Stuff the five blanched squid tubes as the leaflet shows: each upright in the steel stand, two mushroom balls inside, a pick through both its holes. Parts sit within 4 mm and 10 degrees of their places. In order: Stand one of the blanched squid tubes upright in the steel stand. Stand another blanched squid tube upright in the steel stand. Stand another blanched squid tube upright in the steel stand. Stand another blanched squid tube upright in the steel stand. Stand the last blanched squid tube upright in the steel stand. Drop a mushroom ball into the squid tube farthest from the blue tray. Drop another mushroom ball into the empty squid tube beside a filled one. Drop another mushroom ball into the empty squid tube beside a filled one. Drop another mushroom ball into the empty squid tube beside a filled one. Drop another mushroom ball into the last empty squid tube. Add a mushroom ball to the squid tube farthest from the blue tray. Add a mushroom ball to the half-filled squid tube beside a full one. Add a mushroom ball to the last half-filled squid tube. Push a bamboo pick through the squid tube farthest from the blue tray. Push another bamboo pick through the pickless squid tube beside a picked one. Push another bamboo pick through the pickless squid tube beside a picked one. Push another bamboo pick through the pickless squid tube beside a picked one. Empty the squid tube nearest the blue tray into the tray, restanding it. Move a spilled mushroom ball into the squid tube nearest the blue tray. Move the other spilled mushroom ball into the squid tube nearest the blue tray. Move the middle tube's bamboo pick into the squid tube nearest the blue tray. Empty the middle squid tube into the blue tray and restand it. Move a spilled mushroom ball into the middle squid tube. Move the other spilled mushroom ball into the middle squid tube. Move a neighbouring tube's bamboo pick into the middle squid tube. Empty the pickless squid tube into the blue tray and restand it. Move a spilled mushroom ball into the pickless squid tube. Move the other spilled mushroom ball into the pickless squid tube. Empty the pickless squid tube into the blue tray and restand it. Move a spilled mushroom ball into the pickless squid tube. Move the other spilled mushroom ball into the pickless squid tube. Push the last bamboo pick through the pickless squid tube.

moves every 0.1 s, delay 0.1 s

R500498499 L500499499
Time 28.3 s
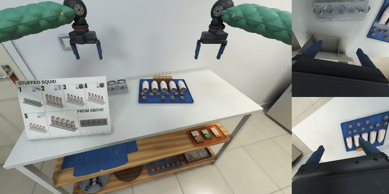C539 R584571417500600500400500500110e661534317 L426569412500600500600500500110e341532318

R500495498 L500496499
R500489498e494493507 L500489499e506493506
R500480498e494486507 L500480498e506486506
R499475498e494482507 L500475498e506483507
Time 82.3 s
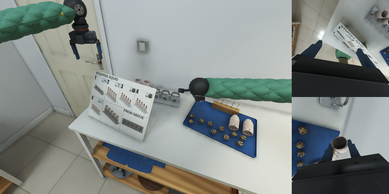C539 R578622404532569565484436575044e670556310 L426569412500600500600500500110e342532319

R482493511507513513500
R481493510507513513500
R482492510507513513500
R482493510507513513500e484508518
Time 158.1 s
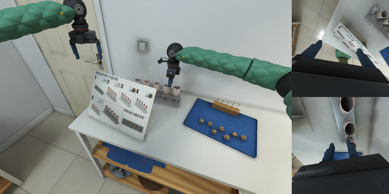C539 R542618421501600500534499594038e639563338 L426569412500600500600500500110e342532318

R540506464
R541509464499500500503
R541510464
R541512464
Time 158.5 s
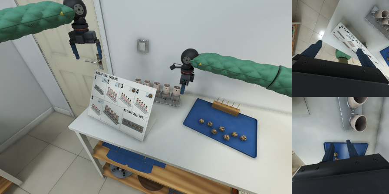C539 R559621406501600500534500594038e656565324 L426569412500600500600500500110e342532318

R539513465500500501500
R538514465e527502465
R538515466
R537516467
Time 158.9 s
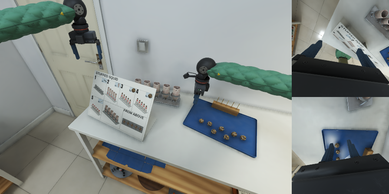C539 R576627391500600500534500594041e671566307 L426569412500600500600500500110e341532318

R537519466
R535520468500500500503
R528524474
R517527483
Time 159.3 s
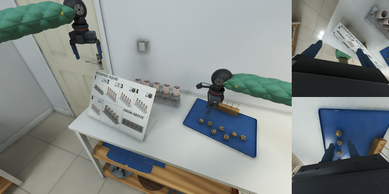C539 R590634379500600500534500594041e682567289 L426569412500600500600500500110e341532319

R508523492
R502515497
R499506499
R499501499
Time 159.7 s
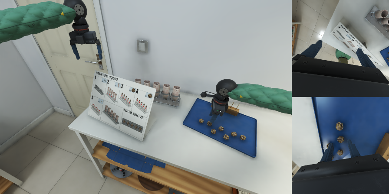C539 R596645374500600500534500594044e684569284 L426569413500600500600500500110e341532319

hold
hold
hold
hold
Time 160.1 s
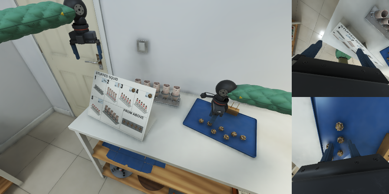C539 R596646374500600500534500594044e684570284 L426569412500600500600500500110e341532319

R498499499
R497498500
hold
hold
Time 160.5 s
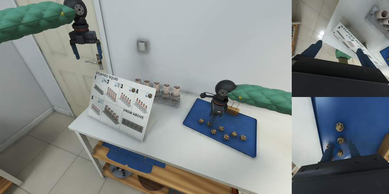C539 R596646374500600500534500594044e684570284 L426569413500600500600500500110e341532319

hold
R502510498500500499497
R504520498e497505506
R503523498500500500500
R501519499500500500497
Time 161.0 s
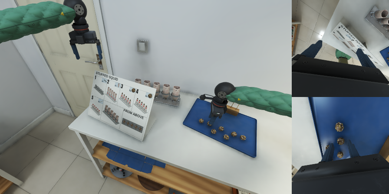C539 R597649374500600500534500594041e683571285 L426569413500600500600500500110e341532319

R500513499
R499504499501500500497
R499500499
hold
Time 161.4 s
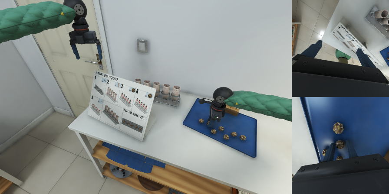C539 R597656374500600500534500594035e683572285 L426569412500600500600500500110e341532319

hold
R499498499500500500497
R499498499500500500496
hold
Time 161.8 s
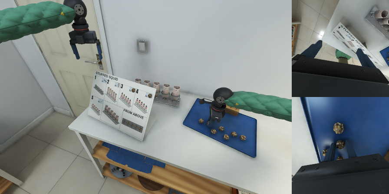C539 R597656374500600500534500594032e683572285 L426569413500600500600500500110e341532319

R499498499500500500497
hold
R499498499500500500497
hold
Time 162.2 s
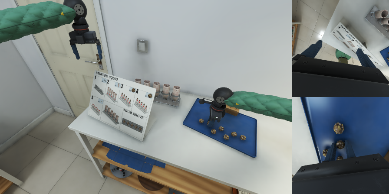C539 R597656374500600500534500594028e683572285 L426569413500600500600500500110e341532319

hold
R500499499
R500501499500500500497
R499503499500500500509
R499503499500500500497
R500503499500500500509
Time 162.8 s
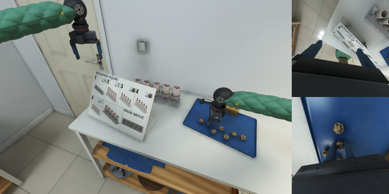C539 R597656374500600500534500594025e683572285 L426569413500600500600500500110e342532319

hold
hold
hold
hold
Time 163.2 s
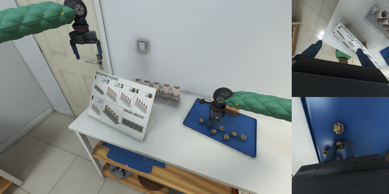C539 R597657374500600500534500594025e683572285 L426569413500600500600500500110e342532319

R500501499500500500509
hold
hold
R499487499
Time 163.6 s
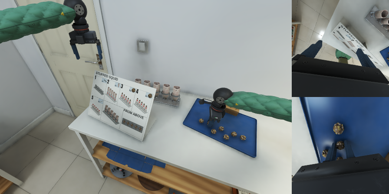C539 R597657374500600500534500594025e683573285 L426569413500600500600500500110e342532319

R498473501
R490461508
R481459516
R471463527e480495540
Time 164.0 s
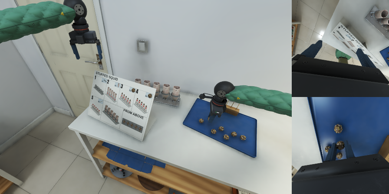C539 R595646376500600500534500594025e683570285 L426569413500600500600500500110e341532319

R465472534e473496549
R462478536
R462478536
R463479535
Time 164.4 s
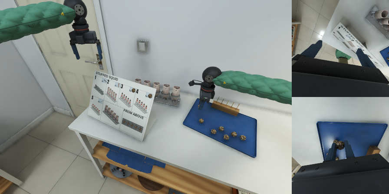C539 R581635390500600499534501594025e674568302 L426569413500600500600500500110e342532319

R462477536
R462478536
R462478536
R463478536
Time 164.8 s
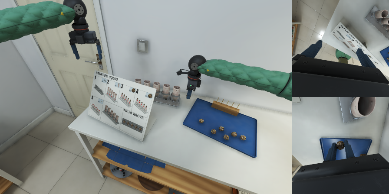C539 R565626406500600499534501594025e661567319 L426569412500600500600500500110e341532318

R463479536
R463479536e454493539
R463479537e453491537
R463485536
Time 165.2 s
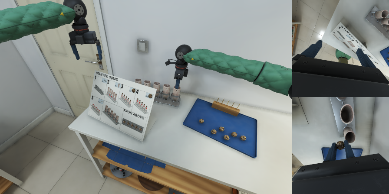C539 R551619419500600499534501594025e645565334 L426570412500600500600500500110e342532318

R465495534
R476509524
R488522512
R498522502
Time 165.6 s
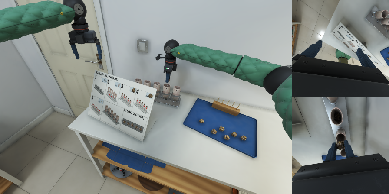C539 R537619434500600499534501594025e630563345 L426569412500600500600500500110e342532318

R502513499
R502508498
R501505498
R500503499
